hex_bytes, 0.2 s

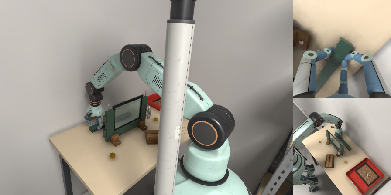R -228 674 864, 0 100 0, -71 0 71, 22, tips 0 -30 146, 6 12 140, -7 12 141. Base. Camera 1450, 5 46 88, 99 -11 0

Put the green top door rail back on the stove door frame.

90B7FE7FE800800800F318007EE80F83780A81E7CF809821800800800
